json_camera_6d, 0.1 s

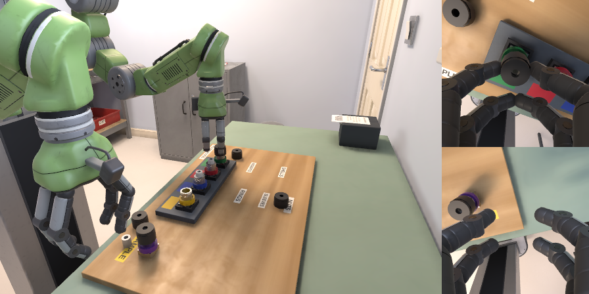R -180 121 397, 2 91 40, -56 35 -75, 40, tips 18 -28 147, 18 28 147, -18 28 147, -18 -28 146. L -19 1 730, 2 91 40, 6 40 -91, 25, tips 19 20 146, 18 -21 146, -18 -6 142, -18 6 142. Base. Camera 374, -2 -91 -40
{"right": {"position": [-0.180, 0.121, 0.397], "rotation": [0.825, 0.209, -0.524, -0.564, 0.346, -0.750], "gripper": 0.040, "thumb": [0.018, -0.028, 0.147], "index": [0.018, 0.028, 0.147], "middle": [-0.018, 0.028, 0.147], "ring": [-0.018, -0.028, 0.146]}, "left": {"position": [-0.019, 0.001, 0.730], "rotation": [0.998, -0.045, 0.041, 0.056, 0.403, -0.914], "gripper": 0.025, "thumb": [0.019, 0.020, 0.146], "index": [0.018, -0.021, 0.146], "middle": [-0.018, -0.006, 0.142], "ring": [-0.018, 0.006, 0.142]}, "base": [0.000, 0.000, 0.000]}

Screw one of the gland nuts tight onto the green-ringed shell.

{"right": {"position": [-0.180, 0.121, 0.397], "rotation": [0.825, 0.209, -0.524, -0.564, 0.346, -0.750], "gripper": 0.040, "thumb": [0.018, -0.028, 0.147], "index": [0.018, 0.028, 0.147], "middle": [-0.018, 0.028, 0.147], "ring": [-0.018, -0.028, 0.147]}, "left": {"position": [-0.019, 0.001, 0.730], "rotation": [0.998, -0.047, 0.047, 0.062, 0.403, -0.913], "gripper": 0.010, "thumb": [0.019, 0.010, 0.143], "index": [0.018, -0.008, 0.142], "middle": [-0.018, -0.002, 0.140], "ring": [-0.018, 0.002, 0.140]}, "base": [0.000, 0.000, 0.000]}
